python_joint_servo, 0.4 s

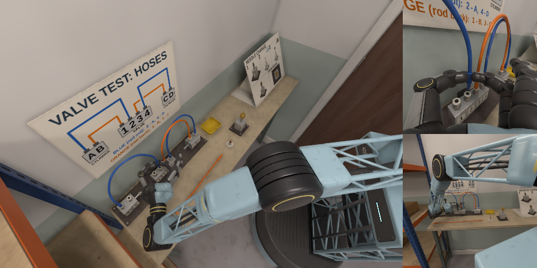R joints -26 80 4 63 88 -94 53, 895 132 138, 43 -90 0, -90 -43 0, 3, tips 0 -15 157, 30 95 176, 0 12 159, -30 95 177. Torso joints 619. Camera 624 401 831, 16 -55 -82, -96 -30 1
arm.servo_j([-0.449, 1.402, 0.076, 1.099, 1.538, -1.641, 0.927])
arm.gripper.move(0.003)
arm.move_thumb(0.000, -0.015, 0.157)
arm.move_index(0.030, 0.095, 0.176)
arm.move_middle(0.000, 0.012, 0.159)
arm.move_ring(-0.030, 0.095, 0.177)
torso.move(0.619)

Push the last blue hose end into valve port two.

arm.servo_j([-0.447, 1.409, 0.072, 1.092, 1.532, -1.638, 0.922])
arm.gripper.move(0.000)
arm.move_thumb(0.000, 0.002, 0.146)
arm.move_middle(0.000, -0.015, 0.140)
arm.move_ring(-0.030, 0.094, 0.177)
